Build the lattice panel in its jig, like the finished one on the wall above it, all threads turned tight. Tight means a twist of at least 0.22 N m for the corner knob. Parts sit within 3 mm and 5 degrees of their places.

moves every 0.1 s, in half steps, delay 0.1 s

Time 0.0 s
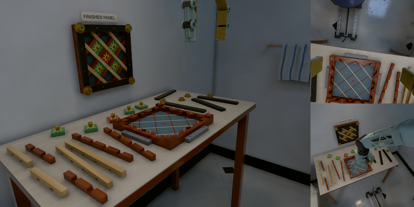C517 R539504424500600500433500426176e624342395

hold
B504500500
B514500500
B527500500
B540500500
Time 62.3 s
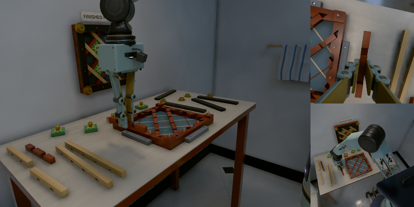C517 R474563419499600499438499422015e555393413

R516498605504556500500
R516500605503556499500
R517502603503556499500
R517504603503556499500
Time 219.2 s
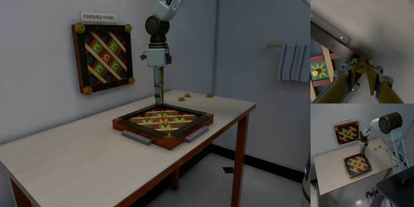C517 R504572512500600500526500597025e568399467

R500500500500514500511
hold
hold
hold
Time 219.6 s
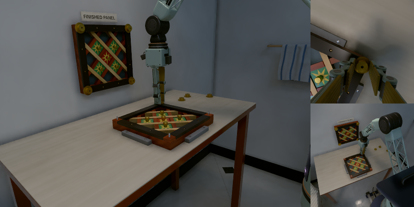C517 R504572512500600500541500591036e568399467

hold
R500500500500490500500
R500500500500476500500
R500500500500454500500
R500500500500432500500
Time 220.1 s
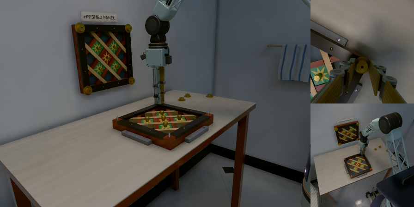C517 R504572512500600500534500594036e568399467

R500500500500418500500
R500500500500414500500
R500500500500414500500
R500500500500416500500
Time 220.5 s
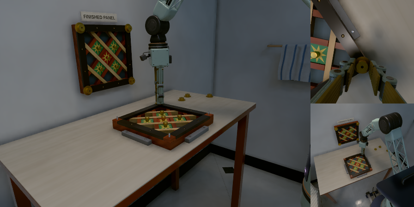C517 R504572512500600500480500598036e568399467

R500500500500416500500
R500500500500414500500
R500500500500414500500
R500500500500414500500
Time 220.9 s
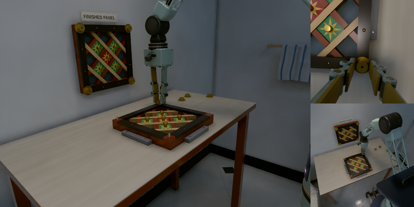C517 R504572512500600500426500568036e568399467

R500500500500416500500
R500500500500416500500
R500500500500416500500
R500500500500416500500
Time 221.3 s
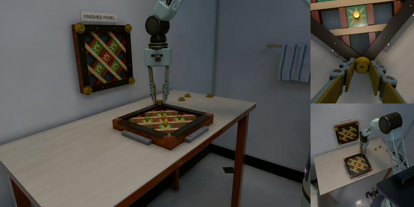C517 R504572512500600500401500512036e568399467

R500500500500414500500
R500500500500414500500
R500500500500416500500
R500500500500416500500
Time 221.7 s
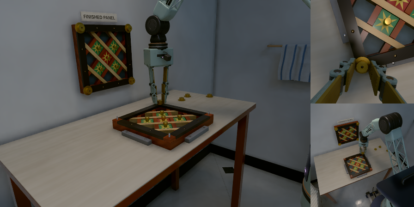C517 R504572512500600500413500451036e568399467

R500500500500414500500
R500500500500414500500
R500500500500416500500
R500500500500416500500
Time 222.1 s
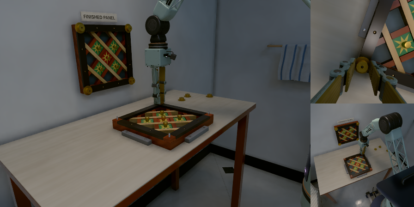C517 R504572512500600500458500409036e568399467

R500500500500416500500
R500500500500414500500
R500500500502414501500
R500500500502416501500
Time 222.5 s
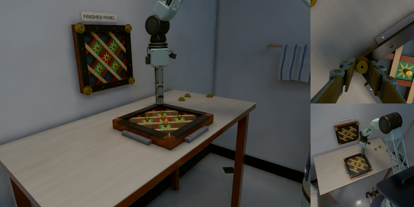C517 R504572512500600500518500402036e568399467

R500498500500416500500
R500500500501416498500
R500500500500414500500
R501500498500414500500
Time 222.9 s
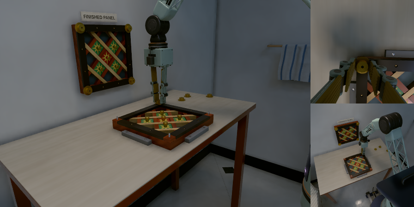C517 R504572512500600500572500431036e568399466

R502500501500416500500
R500500500500416500500
R500500500500416500500
R500500500500418500500
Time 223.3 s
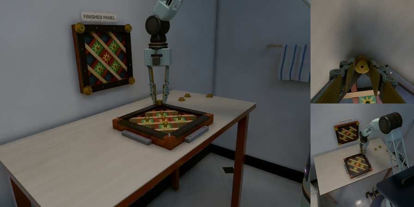C517 R504572512500600500599500486036e568399466

R500500500500436500500
R500500500500458500464
R500500500500480500500
hold
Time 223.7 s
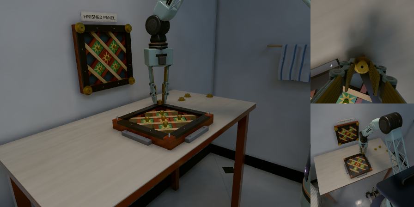C517 R504572512500600500595500530036e568399466

R500500500500500500500
hold
hold
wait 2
R500500500500534500500
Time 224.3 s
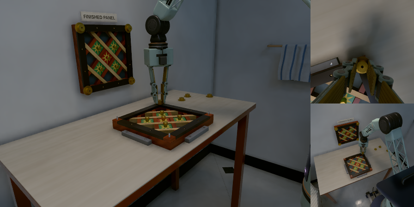C517 R504572512500600500594500535025e568399466

R500500500500568500500
R500500500500582500500
R500500500500582500500
R500500500500582500500
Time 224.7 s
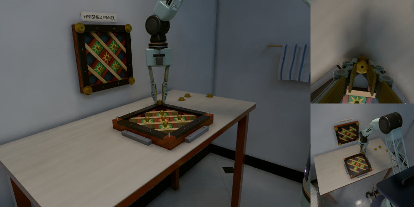C517 R504572512500600500600500497025e568399466

R500500500500584500500
R500500500500584500500
R500500500500582500500
R500500500500582500500
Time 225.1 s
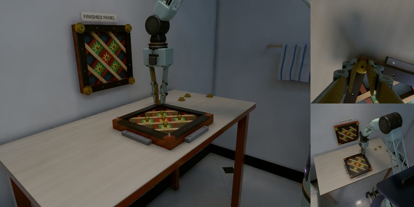C517 R504572512500600500580500441025e568399466

R500500500500584500500
R500500500500584500500
R500500500500582500500
R500500500500582500500
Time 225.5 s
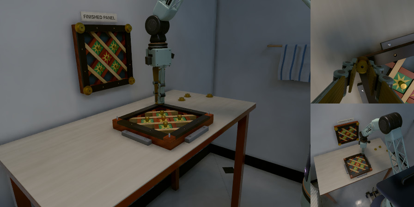C517 R504572512500600500532500405025e568399466

R500500500500584500500
R500500500500584500500
R500500500500582500500
R500500500500582500500
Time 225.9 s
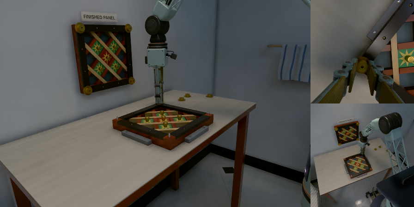C517 R504572512500600500480500402025e567399466

R500500500500582500500
R500500500500584500500
R500500500500584500500
R500500500500584500500
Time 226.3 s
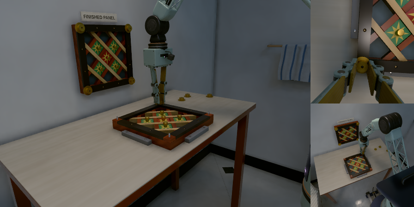C517 R504572512500600500428500431025e567399467

R500500500500582500500
R500500500500582500500
R500500500500582500500
R500500500500584500500
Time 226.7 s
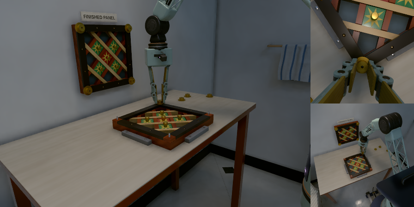C517 R504572512500600500400500492025e567399467

R500500500500584500500
R500500500502584501500
R500500500502584501500
R500500500500584500500
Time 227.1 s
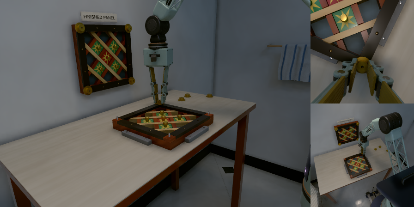C517 R504572512500600500413500550025e568399467

R500500500499586502500
R500500500500582500500
R500500500500568500500
R500500500500550500500
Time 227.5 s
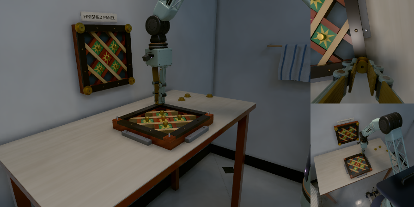C517 R504572512500600500455500589026e568399467

hold
R500500500500510500500
hold
hold
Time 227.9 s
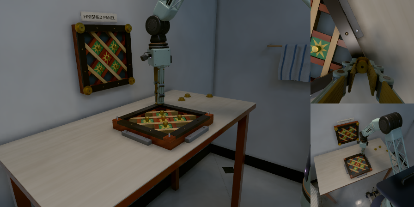C517 R504572512500600500475500597027e568399467

R500500500500502500510
R500500500500502500509
hold
hold
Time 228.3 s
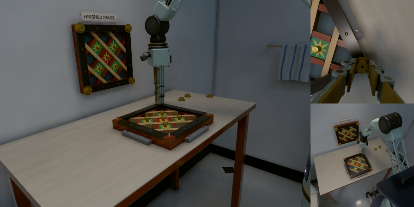C517 R504572512500600500476500597036e567399467

R500500500500496500500
R500500500500482500500
R500500500500470500500
R500500500500464500500
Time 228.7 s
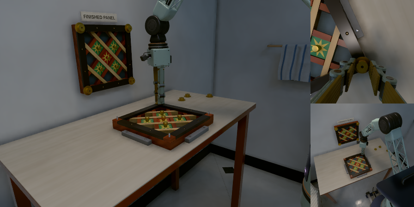C517 R504572512500600500471500596036e567399467

R500500500500470500500
R500500500500482500500
hold
hold
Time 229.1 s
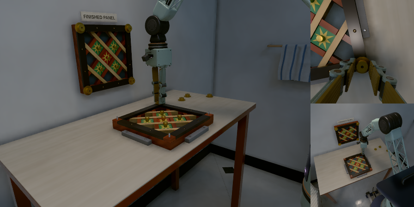C517 R504572512500600500453500588036e567399467

R500500500500502500464
hold
hold
hold
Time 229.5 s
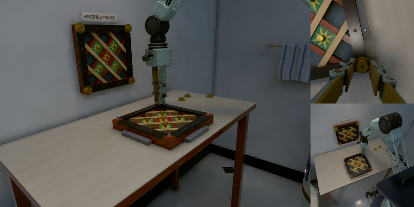C517 R504572512500600500452500588035e567399467

hold
hold
R500500500500504500500
R500500500500518500500
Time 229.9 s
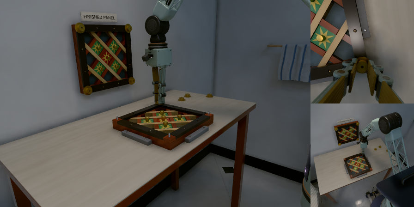C517 R504572512500600500452500588025e567399467

R500500500500532500500
R500500500500538500500
R500500500500540500500
R500500500500540500500
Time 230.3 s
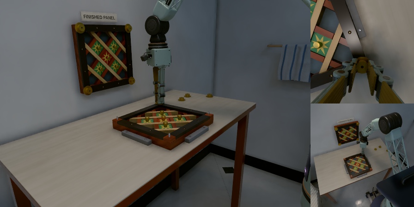C517 R504572512500600500469500595026e567399467

R500500500500540500500
R500500500500540500500
R500500500502538501500
R500500500502532501500
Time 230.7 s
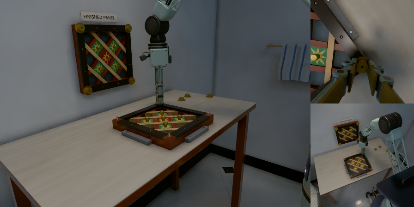C517 R504572512500600500496500600027e567399467

R500500500500524500500
hold
hold
R500500500501502503511
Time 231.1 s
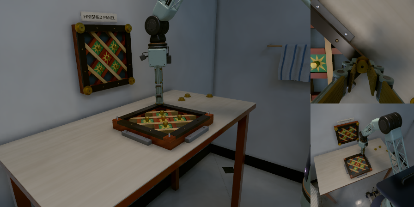C517 R504572512501600500509500600027e567399467

hold
hold
hold
hold
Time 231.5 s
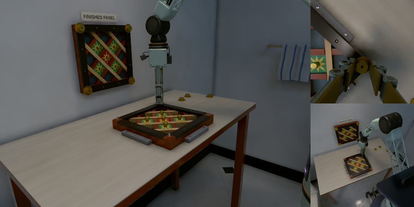C517 R504572512499600500510500599038e568399467

hold
R501476503500494500500
R507454509500484500508
R518450525500462500500
R528468540499438497500
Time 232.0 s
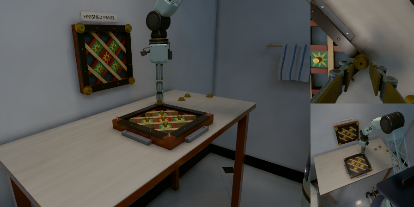C517 R504567513499600501505500600038e570396465

R536484548499426497500
R536494548500424500500
R533500549500426500500
R533500549501426498500
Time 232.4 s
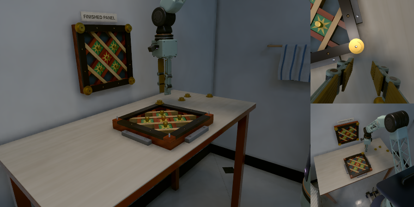C517 R512563523499600500451500587046e576395469

R534500547501426498500
R534500547503426499500
R534500547503426499500
R534500547503424499500
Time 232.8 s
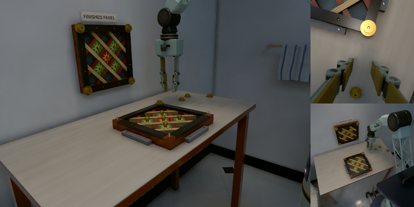C517 R519563533500600500413500550046e580395475

R536500548500424500500
R534500547500426500500
R533500549503426499500
R534500547503426499500
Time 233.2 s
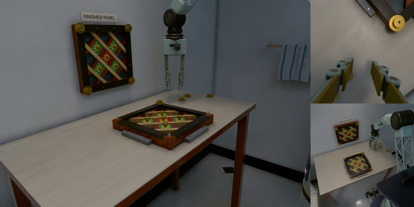C517 R525563542499600499400499504046e584396480

R534500547503426499500
R536504548501426498500
R534506547501426498500
R528518540503438499500
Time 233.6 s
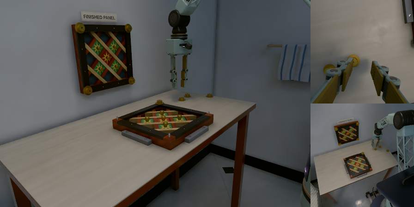C517 R533563553500600499416499446046e588398486

R519532526503458499500
R508532512503480499500
R503516503
hold
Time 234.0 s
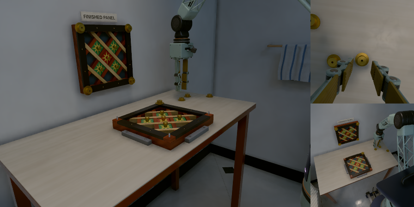C517 R537568558500600500433500426046e588401491

R500498500502500501500
hold
R500500500500500500500
hold
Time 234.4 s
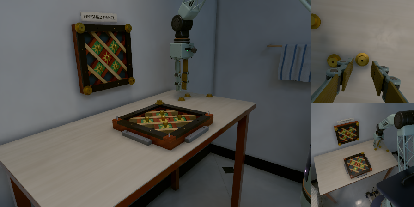C517 R537568558500600500433500425046e588401491

R500512500
R500530500
R500546500
R500552500
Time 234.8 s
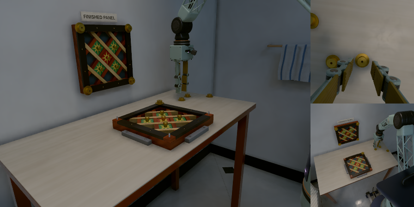C517 R537571558500600500433500426046e587402492

R500546500
R500540500
R500524500
R501510498
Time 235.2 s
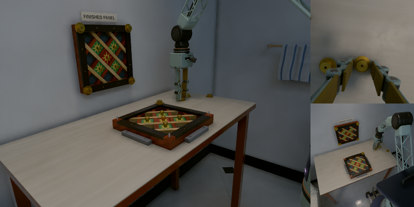C517 R537581558500600500433500426046e584407496

hold
R500500500500500500460
R500500500500500500460
R500500500500500500460
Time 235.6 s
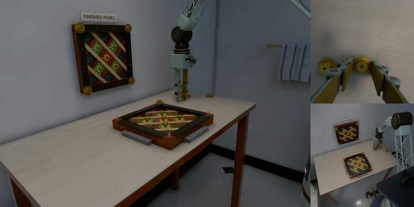C517 R537582558500600500433500426046e584408497

R500500500500500500460
R500500500500500500467
R500500500
hold
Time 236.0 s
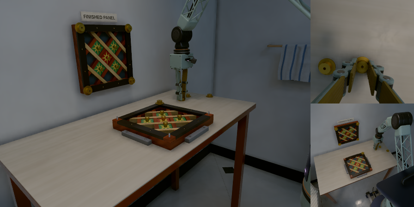C517 R537582558500600500433500426026e584408497

hold
R500472500
R500442500
R501410494500498500500
R502406481500494500500
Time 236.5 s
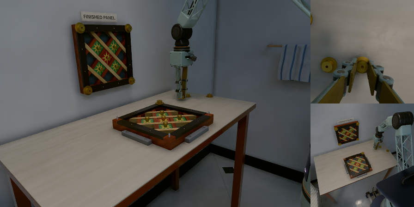C517 R537576558500600500433500426026e586405494

R506424446498486499500
R511456413498478499500
R511486394499474497500
R512496387499472497500
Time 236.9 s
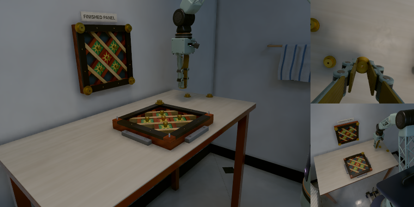C517 R538561548499600501441500420026e592393482

R512500386496470498500
R514500386494470498500
R512500386494470498500
R512502386494470498500
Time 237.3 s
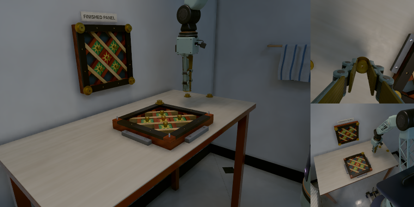C517 R541561524500600502459502409026e593385468

R512500386496470498500
R512502387496470500500
R512500386494470499500
R512502386494472499500
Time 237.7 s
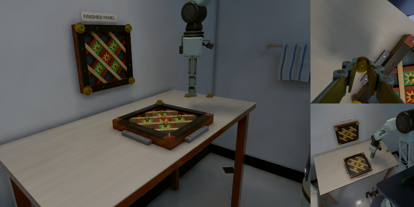C517 R543561501500600503479503402026e595379455

R512506387494472498500
R510512395496474498500
R508526425496480500500
R505536459496488500500
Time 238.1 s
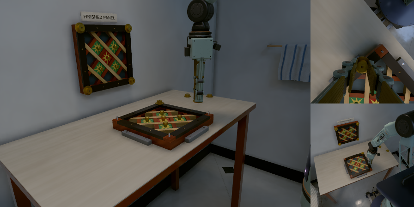C517 R545562478500600502499502400026e595375443

R502530486
hold
hold
hold
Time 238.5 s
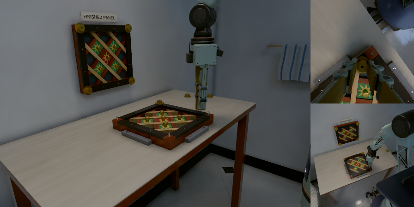C517 R546567472500600501505501400026e591377444

R513500490
R528500481
R534500477
R532502481
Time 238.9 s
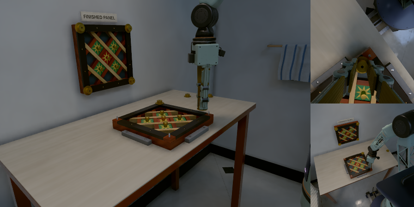C517 R549567470500600501505501400026e592376443

R523504486
R513506490
R504510495
R500514500
